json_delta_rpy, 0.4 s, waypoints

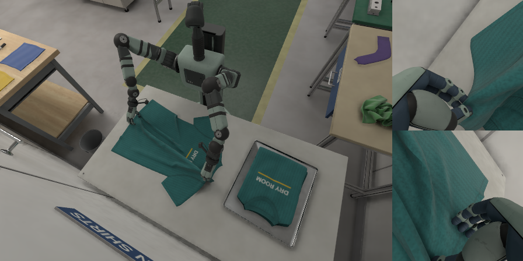R 477 -293 814, 1 0 -100, 100 -1 1, 48, tips 13 9 105, 18 70 106, 3 70 106, -11 70 103. L 629 303 889, 0 0 -100, -100 0 0, 0, tips 14 -36 103, 19 -48 105, 5 -48 105, -10 -43 102. Base. Camera 836 429 1859, -38 -26 -89, -44 90 -8

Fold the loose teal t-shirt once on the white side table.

{"right": {"position": {"x": -9.1, "y": -0.8, "z": -4.2}, "rotation": {"roll": 0.0, "pitch": 0.7, "yaw": 0.0}, "grip": 0.61, "thumb": {"thumb_x": -0.7, "thumb_y": -2.3, "thumb_z": -0.5}, "index": {"index_x": 0.0, "index_y": -0.8, "index_z": -0.9}, "middle": {"middle_x": -0.1, "middle_y": -1.0, "middle_z": 0.3}, "ring": {"ring_x": 0.0, "ring_y": 0.2, "ring_z": 0.0}}, "left": {"position": {"x": -2.1, "y": -0.8, "z": -0.4}, "rotation": {"roll": 0.0, "pitch": 0.1, "yaw": 0.0}, "thumb": {"thumb_x": 4.0, "thumb_y": -30.0, "thumb_z": -19.1}, "index": {"index_x": -2.2, "index_y": 20.1, "index_z": -9.5}, "middle": {"middle_x": -0.5, "middle_y": 10.4, "middle_z": -5.0}, "ring": {"ring_x": 0.0, "ring_y": 0.2, "ring_z": -0.1}}}
